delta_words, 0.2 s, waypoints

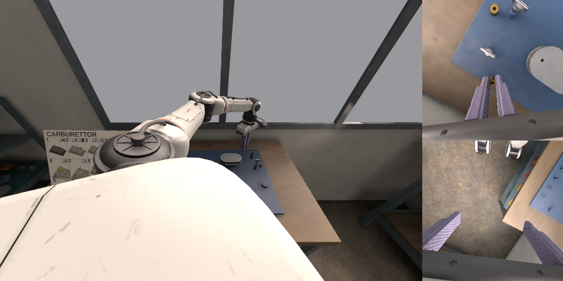R 347 163 46, 0 100 0, -34 0 94, 128. L 189 534 621, 0 100 0, -73 0 -68, 13. Base. Head 70 38. Camera 586, 0 62 79, 100 0 0

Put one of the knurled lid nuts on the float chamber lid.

R right 0 L left 38 up 26 away 2 ccw 7 close 13 B500500500 E500500
